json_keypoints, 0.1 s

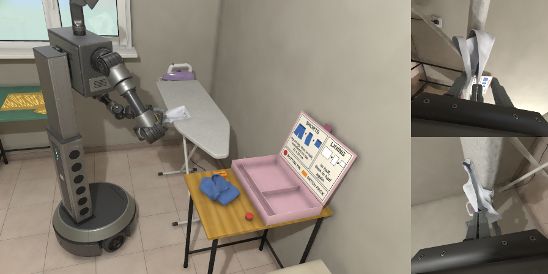R 456 -203 102, 91 37 -18, -16 -7 -98, 1. L 466 -168 101, 75 -66 -4, 3 -3 100, 54. Base. Camera -648 -1543 1049, 64 56 -53, 70 -71 9
{"right": {"points": [346.3, -247.9, 123.0, 457.3, -202.5, 112.4, 453.8, -203.9, 91.3]}, "left": {"points": [376.2, -88.9, 105.3, 466.9, -169.4, 137.4, 464.8, -167.5, 63.9]}, "base": [0.0, 0.0, 0.000]}

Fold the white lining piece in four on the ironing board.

{"right": {"points": [346.2, -248.0, 122.9, 457.2, -202.6, 111.7, 453.9, -203.9, 92.0]}, "left": {"points": [375.4, -88.6, 107.0, 465.9, -169.1, 135.3, 464.1, -167.5, 69.8]}}
